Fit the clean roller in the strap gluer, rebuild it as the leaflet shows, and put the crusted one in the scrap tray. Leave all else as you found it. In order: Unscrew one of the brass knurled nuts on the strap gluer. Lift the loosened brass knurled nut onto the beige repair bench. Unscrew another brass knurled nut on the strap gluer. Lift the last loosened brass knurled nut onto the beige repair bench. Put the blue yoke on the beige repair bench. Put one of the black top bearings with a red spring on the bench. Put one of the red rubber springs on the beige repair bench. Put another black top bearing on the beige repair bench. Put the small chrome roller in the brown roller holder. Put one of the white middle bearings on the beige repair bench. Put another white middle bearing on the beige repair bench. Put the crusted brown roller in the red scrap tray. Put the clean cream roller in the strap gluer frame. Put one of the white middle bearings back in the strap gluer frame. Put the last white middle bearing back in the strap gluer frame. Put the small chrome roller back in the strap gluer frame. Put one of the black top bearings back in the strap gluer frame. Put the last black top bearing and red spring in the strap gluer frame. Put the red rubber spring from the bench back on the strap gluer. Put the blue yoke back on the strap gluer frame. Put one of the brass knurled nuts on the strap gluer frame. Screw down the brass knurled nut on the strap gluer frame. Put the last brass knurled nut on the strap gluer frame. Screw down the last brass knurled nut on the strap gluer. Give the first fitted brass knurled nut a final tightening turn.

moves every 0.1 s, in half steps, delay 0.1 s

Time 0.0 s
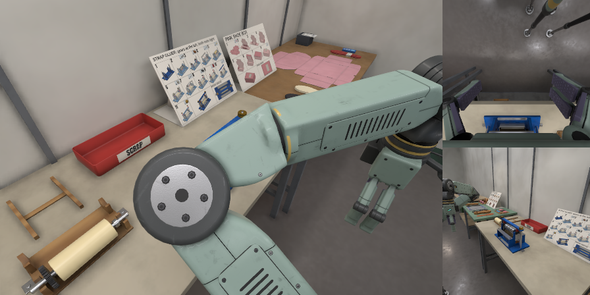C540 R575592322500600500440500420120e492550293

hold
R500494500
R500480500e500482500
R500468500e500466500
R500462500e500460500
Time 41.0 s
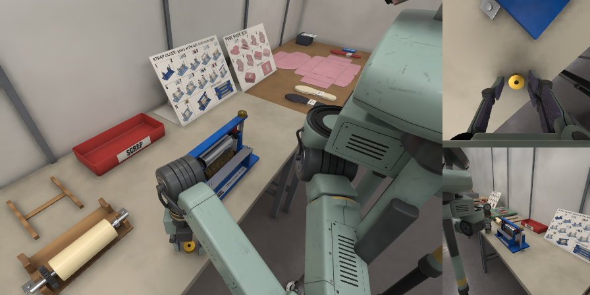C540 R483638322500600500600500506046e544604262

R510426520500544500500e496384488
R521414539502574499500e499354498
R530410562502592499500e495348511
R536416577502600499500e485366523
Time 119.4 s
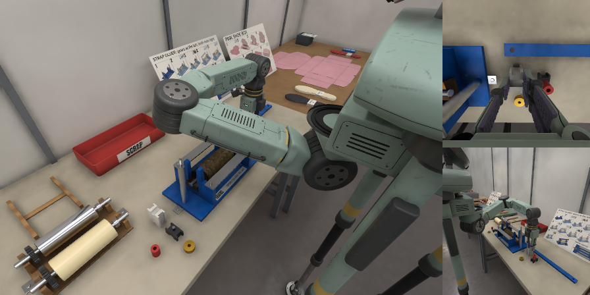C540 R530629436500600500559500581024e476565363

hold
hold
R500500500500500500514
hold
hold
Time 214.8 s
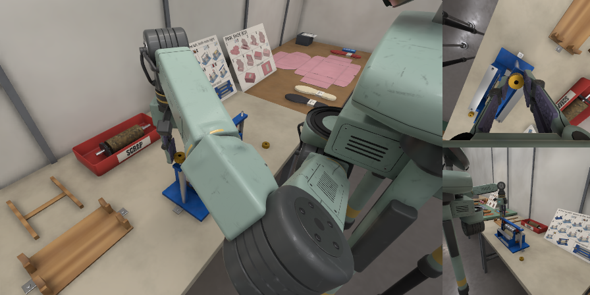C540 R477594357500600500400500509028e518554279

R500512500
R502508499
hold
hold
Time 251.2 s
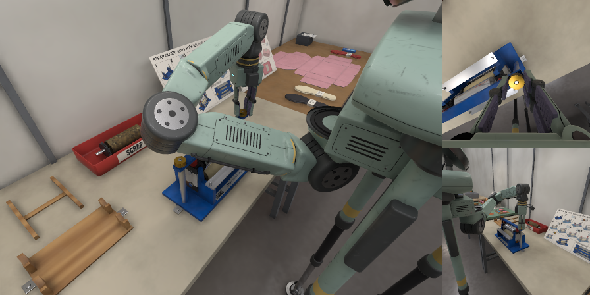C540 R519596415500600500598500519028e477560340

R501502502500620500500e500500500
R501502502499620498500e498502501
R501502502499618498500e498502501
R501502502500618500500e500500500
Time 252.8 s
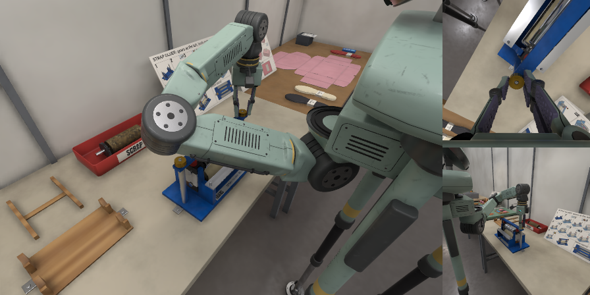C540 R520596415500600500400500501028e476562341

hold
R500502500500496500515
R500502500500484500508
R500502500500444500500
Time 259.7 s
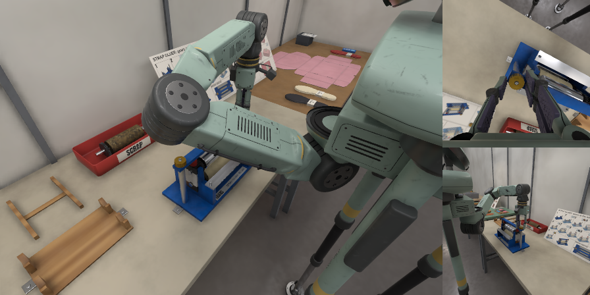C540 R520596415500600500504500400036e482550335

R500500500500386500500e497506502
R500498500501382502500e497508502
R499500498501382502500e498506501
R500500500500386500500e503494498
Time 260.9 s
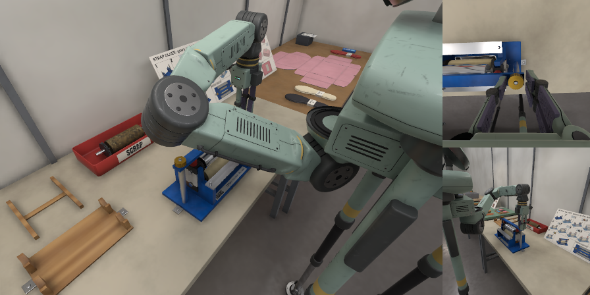C540 R519596415500600500544500590036e482551335

R502500499500382500500e503494498
R500500500500384500500e505492496
R500500500500390500484e508486494
R500500500500430500500
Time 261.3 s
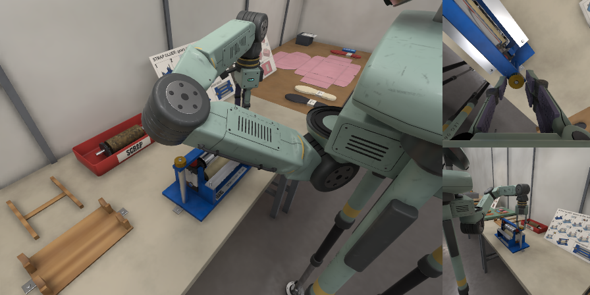C540 R520596415500600500459500591036e483548334

R500500500500478500500
R500500500500542500500e482532513
R500500500500592500500
R500500500500614500500
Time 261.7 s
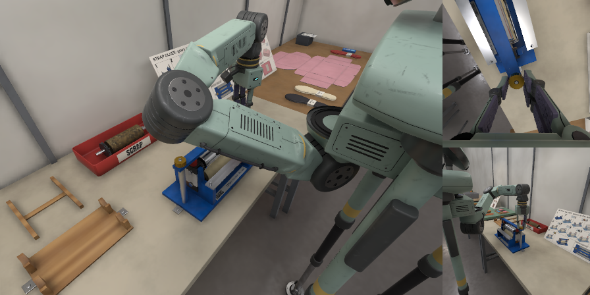C540 R520596415500600500461500592028e480553336

R500500500500620500500e478546524
R498500501499620498500e489524513
R498500501499616498500e496508505
R500500503500616500500e498502501
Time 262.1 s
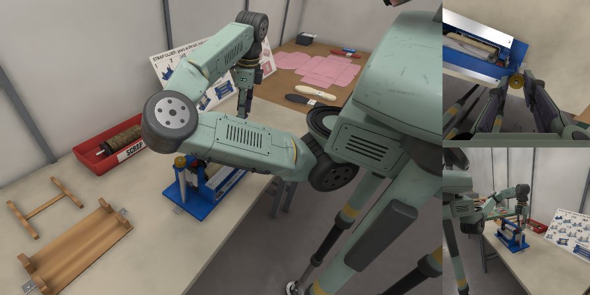C540 R519596415500600500548500588028e477560339

R501500502500616500500e500498500
R501500502500616500500e502496499
R501500502500616500500e500498500
R501500502500618500500e500498500
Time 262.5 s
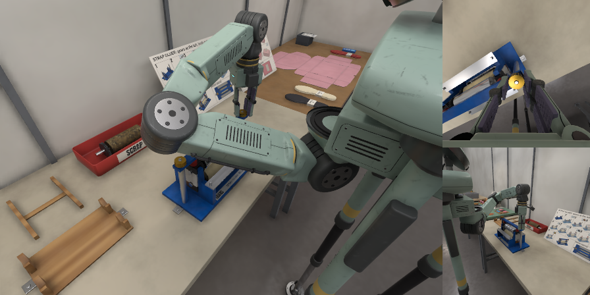C540 R519596415500600500600500506028e477560339

R501500502500618500500e500500500
R501500502500616500500e500500500
R501500502499618498500e500498500
R501500502499616498500e500498500
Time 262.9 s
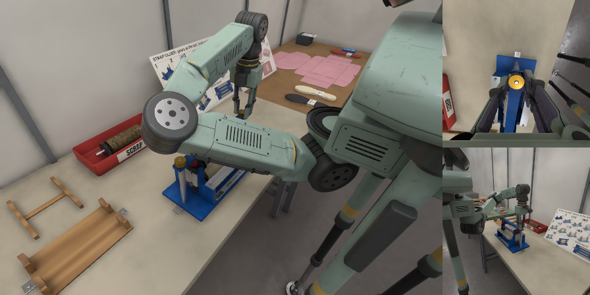C540 R519596415500600500575500434028e477560339

R501500502499618498500e500498500
R503500500499620498500e500498500
R503500500499620498500e495508504
R503500500499618498500e496508505
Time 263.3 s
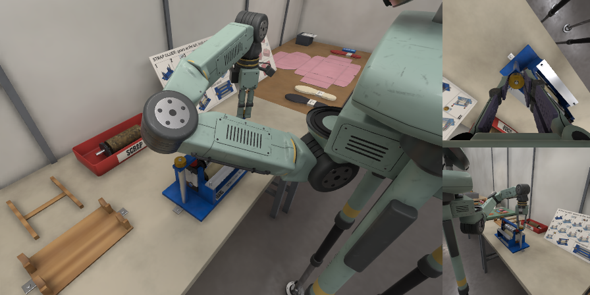C540 R519596415499600500495500400028e477560340

R503500500499616498500e502496499
R503500500499618498500e502492496
R502500499499620498500e502494496
R502500499500618500500e498506504
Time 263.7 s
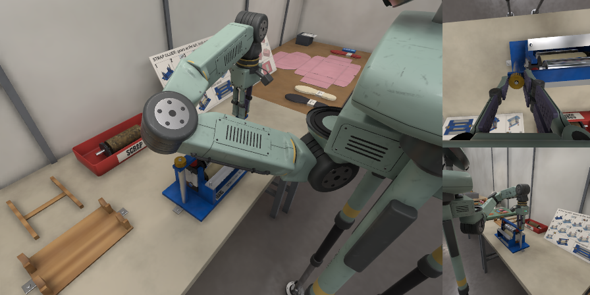C540 R519596415500600500419500441028e477559339

R502500499500610500500e498506504
R500500500500568500500
R500500500500524500500e500500500
hold
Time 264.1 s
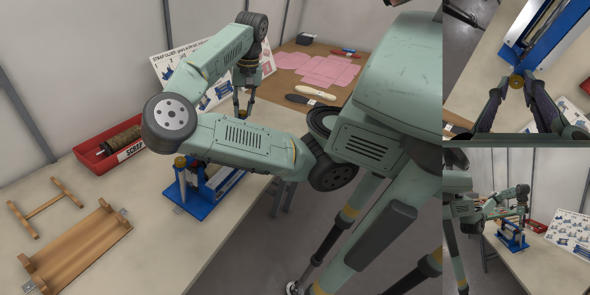C540 R520596415500600500400500501028e477561340

hold
R500500500500494500514
R500500500500482500508
R500500500500444500500
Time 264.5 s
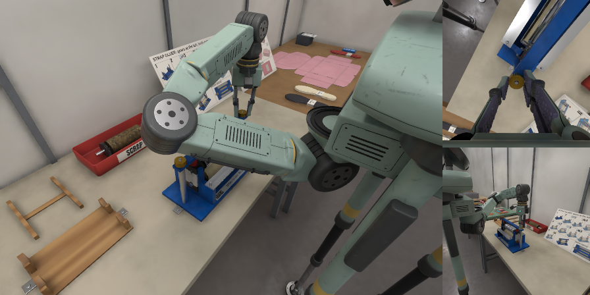C540 R520596415500600500400500498033e477559339

R500500500500406500500e528442470
R500500500500388500500e525452477
R500500500500386500500e509484491
R500500500500386500500e504492495
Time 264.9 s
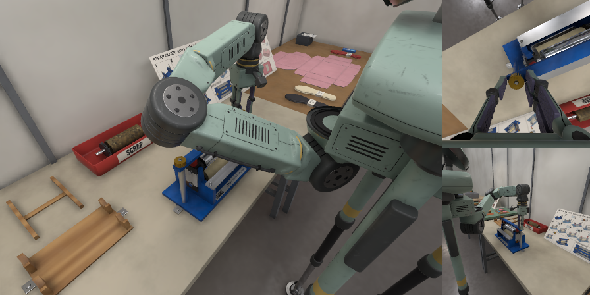C540 R520597415500600500425500434036e481551335

R500500500500384500500e504492495
R500500500500384500500e500500497
R500500500500386500500e497504500
R500500500500386500500e496508501
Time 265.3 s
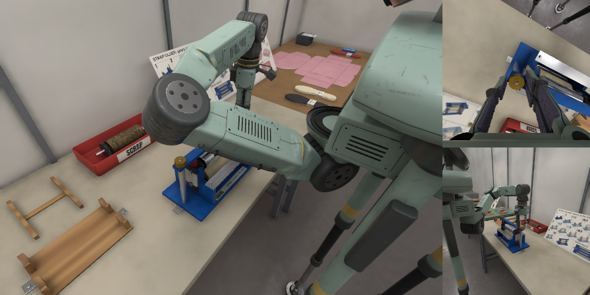C540 R520597415500600500504500400036e482550335

R500500500500386500500e496508501
R500500500500384500500e497504500
R500500500501384502500e504492495
R500500500501382502500e505492496
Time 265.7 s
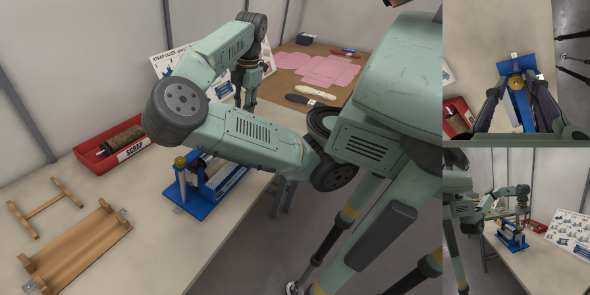C540 R520597415500600500579500439036e482550335

R500500500500384500500e500500500
R500500500500386500500e497506502
R499500498500384500500e497506502
R500500500500386500500e498504501
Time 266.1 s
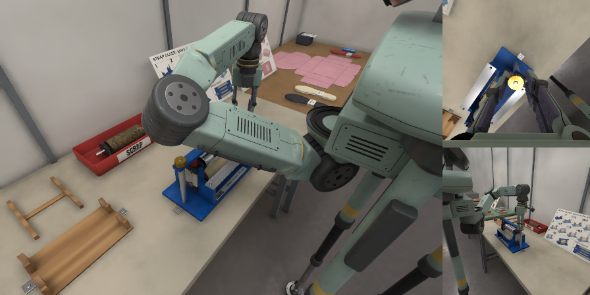C540 R520597415500600500597500523036e482551335

R500500500500384500500e500500500
R500500500500384500500e503494498
R500498500500384500500e503494498
R500500500500382500500e500500500
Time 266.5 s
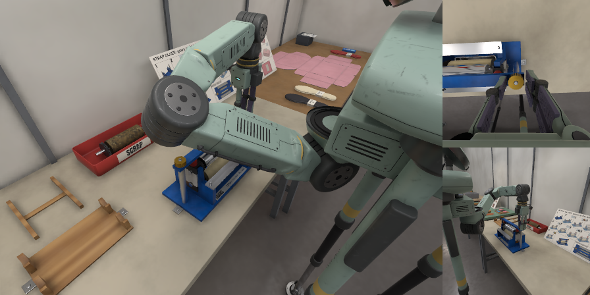C540 R519597415500600500543500590036e482550334

R500500500500386500500e498504501
R500500500500384500500e506488495
R500500500500394500484e506488495
R500500500500428500500e502496499
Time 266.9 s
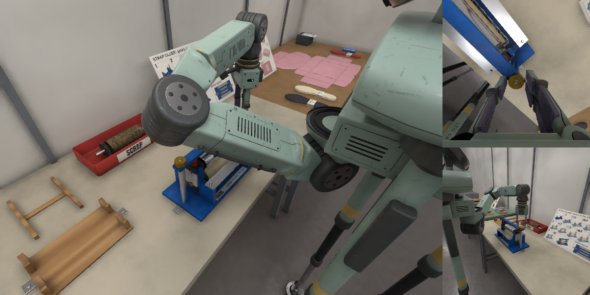C540 R519596415500600500459500591036e483549334

R500500500500476500500
R500500500500540500500
R500500500500592500500e470558530
R500500500500614500500
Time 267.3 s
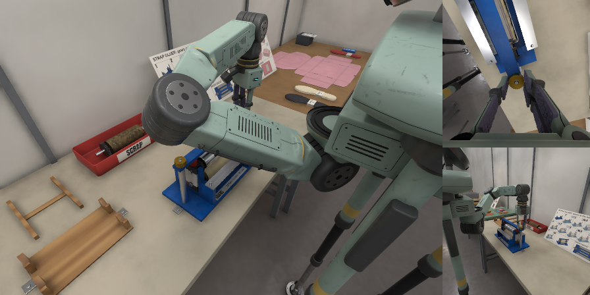C540 R520596415500600500460500592028e479555337

R498500501500620500500e481542521
R498500501500620500500e498508504
R500500503500620500490e500500500
R500500503500620500500e500498500
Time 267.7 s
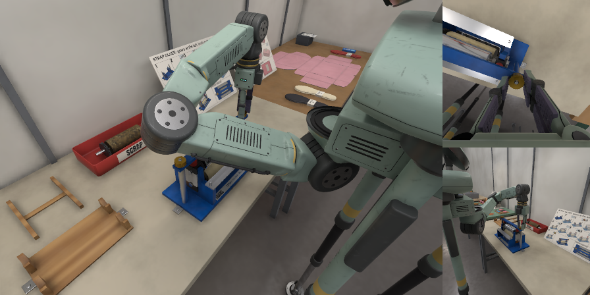C540 R519597415500600500547500588028e477560339

R500500503500618500500e500498500
R501500502500620500500e498504504
R501500502500620500500e498504504
R501500502500618500500e502496499
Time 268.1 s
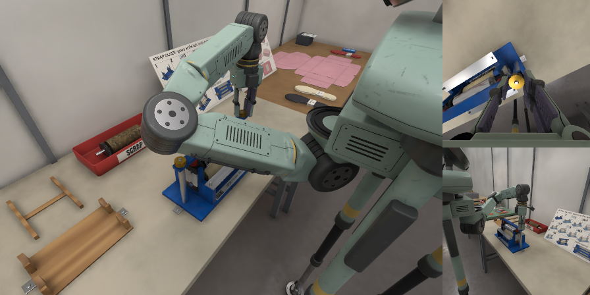C540 R519597415500600500600500506028e477560340

R501500502499616498500e503492498
R501500502499618498500e503492498
R501500502500620500500e498504504
R501500502500618500500e496508505
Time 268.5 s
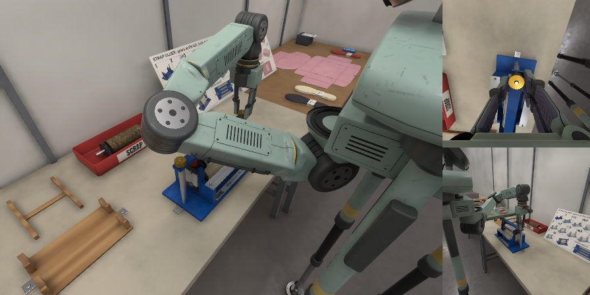C540 R519597415499600500575500434028e477560339

R503500500499618498500e500500500
R503500500499618498500e502492496
R503500500499616498500e498502501
R503500500499616498500e497506502
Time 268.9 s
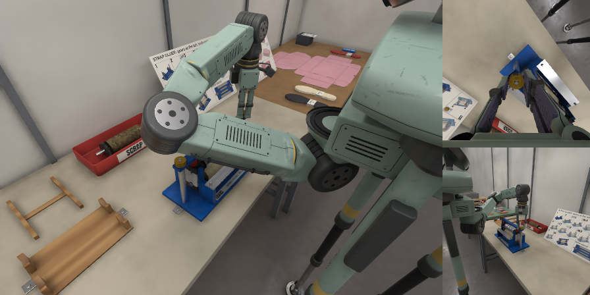C540 R519597415499600500496500400028e477560339

R503500500499618498500e500502503
R502500499499618498500e502496499
R502500499500618500500e503492498
R502500499500618500500e501498502
